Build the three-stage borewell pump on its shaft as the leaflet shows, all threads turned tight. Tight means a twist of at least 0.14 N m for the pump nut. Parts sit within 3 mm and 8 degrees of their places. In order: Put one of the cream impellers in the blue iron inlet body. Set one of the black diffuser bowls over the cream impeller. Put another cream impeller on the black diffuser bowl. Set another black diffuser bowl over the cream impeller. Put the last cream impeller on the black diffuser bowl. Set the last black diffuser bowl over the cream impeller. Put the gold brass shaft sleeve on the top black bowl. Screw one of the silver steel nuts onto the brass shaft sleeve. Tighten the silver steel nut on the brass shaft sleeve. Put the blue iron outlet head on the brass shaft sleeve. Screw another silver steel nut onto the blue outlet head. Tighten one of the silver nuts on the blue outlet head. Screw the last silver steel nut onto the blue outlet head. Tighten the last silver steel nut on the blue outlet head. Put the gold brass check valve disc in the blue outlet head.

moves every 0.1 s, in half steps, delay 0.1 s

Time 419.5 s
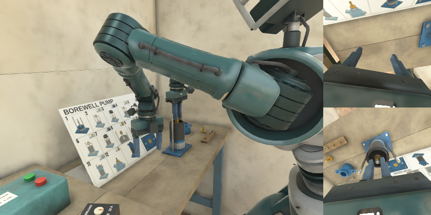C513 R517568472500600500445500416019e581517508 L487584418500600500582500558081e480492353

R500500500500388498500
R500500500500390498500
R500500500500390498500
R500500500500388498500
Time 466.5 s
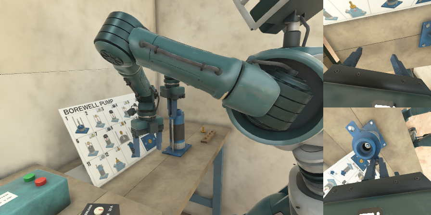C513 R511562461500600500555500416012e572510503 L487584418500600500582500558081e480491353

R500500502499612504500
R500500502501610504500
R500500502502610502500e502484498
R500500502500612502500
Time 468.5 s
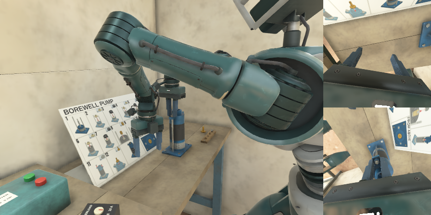C513 R511562461500600500422500562019e573503502 L487584418500600500582500558081e480491354

R500500500500456500500
R500500500500420498500
R500502500500400498500
R500502500498396498500
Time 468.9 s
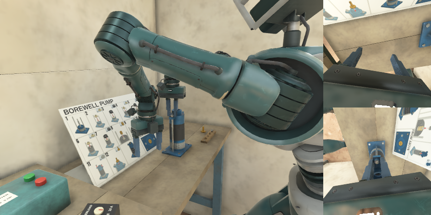C513 R511562461500600500402500519019e573505502 L487584418500600500582500558081e480491354

R500500500500394498500
R500500500500396498500
R500500500500396498500
R500500500500394498500e500502500
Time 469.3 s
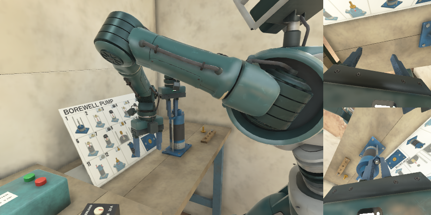C513 R511562461500600500411500454019e572507503 L487584418500600500582500558081e480491354

R500500500500394498500
R500500498500396498500
R500500500500396498500
R500500500500396498500
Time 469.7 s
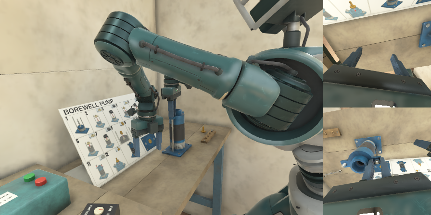C513 R511562461500600500477500403019e572508503 L487584418500600500582500558081e480491353

R500500500500394498500
R500500500500394498500
R500500500500396498500
R500500500500396498500
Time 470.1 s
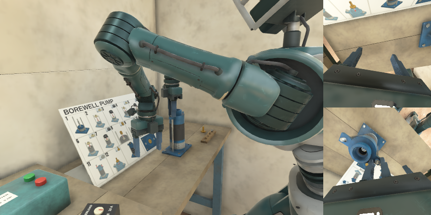C513 R511562461500600500551500414019e572510503 L487584418500600500582500558081e480491353

R500500500500396498500e500500500
R500500500500394498500
R500500500500394498500
R500500500500396498500
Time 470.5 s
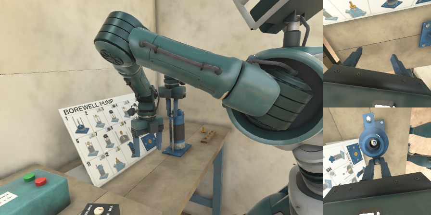C513 R511562461500600500593500464019e572511503 L487584418500600500582500558081e480491353

R500500500500396498500
R500500500500402498500
R500500500500436498500
hold
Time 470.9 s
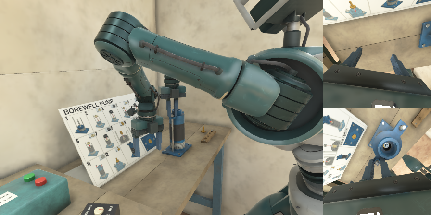C513 R511562461500600500594500533019e572513503 L487584418500600500582500558081e480491353

R500500500500496500500
R500500500500500500481
hold
hold
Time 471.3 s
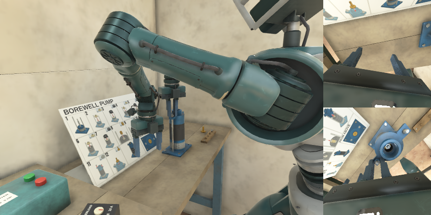C513 R511562462500600500593500537013e572513503 L487584418500600500582500558081e480491354

hold
R500500500500508500500
R500500500500544502500
R500500500500584502500e504488501
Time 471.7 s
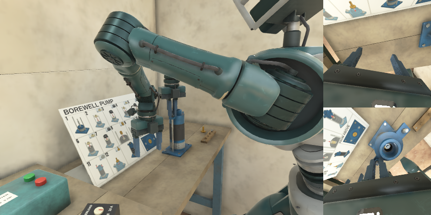C513 R511562462500600500595500532012e572513503 L487584418500600500582500558081e480491354

R500500500500606502500
R500500500499608504500
R500500500499608504500
R500500500501610504500
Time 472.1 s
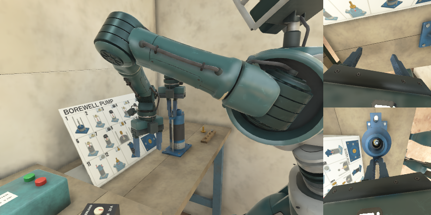C513 R511562461500600499592499460012e572511503 L487584418500600500582500558081e480491353

R500500500502610502500
R498500500501610504500
R498500500499610504500e500488498
R498500502499610504500
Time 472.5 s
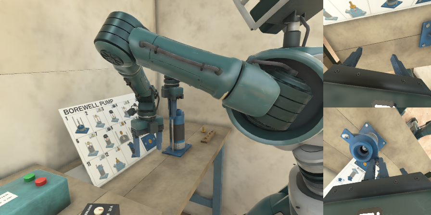C513 R511562461500600500526499403012e572509503 L487584418500600500582500558081e480491353

R498500502501610504500
R498500502501610504500
R498500502501608504500
R498500502500608502500
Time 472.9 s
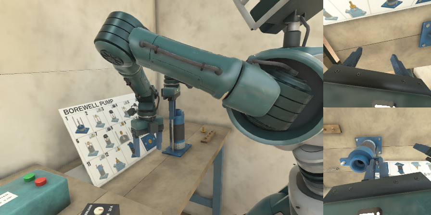C513 R511562461500600500458500409012e572508503 L487584418500600500582500558081e480491353

R500500502500610502500e502486498
R500500502499610504500
R499500504501610504500
R499500504502610502500
